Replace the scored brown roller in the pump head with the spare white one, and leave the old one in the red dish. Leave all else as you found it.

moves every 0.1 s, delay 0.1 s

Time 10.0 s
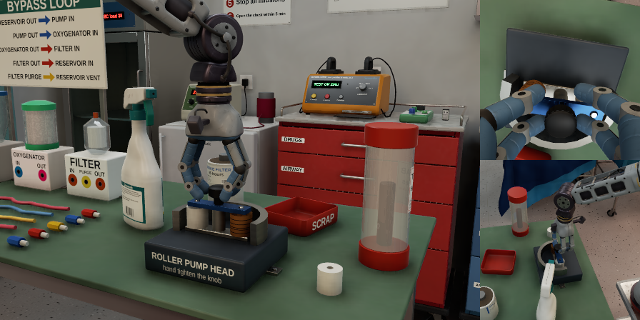C511 R490552445500600499402500518029t518478646i518522647m482523646r482477646e417448402

R505500501500464500500
R502500500500485500500
hold
Rm500491498
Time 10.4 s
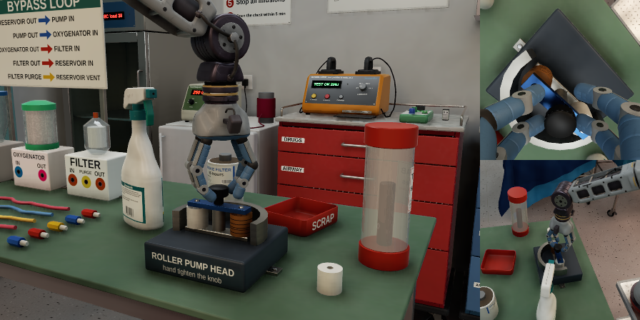C511 R492552445500600499406500466029t518478646i518522647m482523646r482477646e419449402

Rt500498500i500502500m500493499r500506499
R500500500500502500500t500495500i500505500m500497499r500502499
R500500500500503500500
R500500500500503500500m500498499r500501499
R500500500500504500500m500499499r500501499
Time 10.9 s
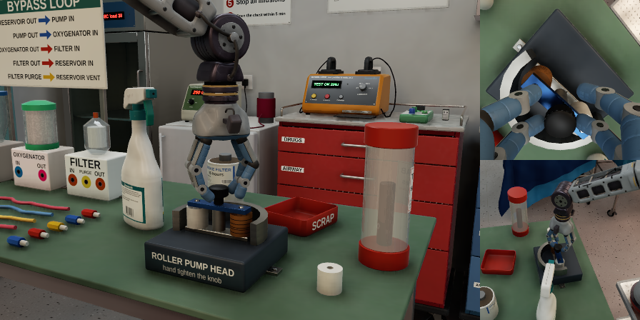C511 R492551445500600499405500467037t518473647i518526647m482523647r482476646e419449402

R499500500500506500500r500500499
R498500500500511500500m500500499r500499499
R495500500500530499500r500499500
R493500500500550499500m500501500r500499500
